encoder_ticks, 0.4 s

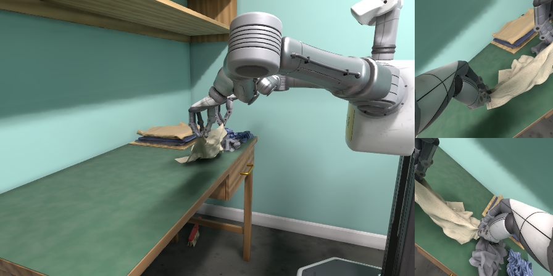R joints 79 45 -71 125 48 -86 87, 612 -24 944, 5 1 -100, 98 17 5, 0, tips 18 47 134, 25 60 134, 7 54 136, -11 52 131. L joints 92 73 -94 133 49 -64 89, 608 192 944, 6 0 -100, -99 9 -6, 0, tips 16 -38 134, 25 -50 134, 6 -50 135, -11 -52 131. Torso joints 609. Base. Camera 194 1063 1171, 40 -88 -25, -91 -41 -1
2948,2562,1238,3467,2594,1065,3035,0,18,47,134,25,60,134,7,54,136,-11,52,131,3090,2878,976,3562,2608,1325,3062,0,16,-38,134,25,-50,134,6,-50,135,-11,-52,131,609,0,0,2048

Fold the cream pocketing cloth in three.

3009,2569,1256,3474,2588,1040,3048,0,24,89,109,21,40,124,5,39,128,-11,52,131,3143,2919,996,3575,2610,1316,3059,0,22,-82,110,17,-28,122,5,-38,127,-11,-52,131,608,0,0,2048
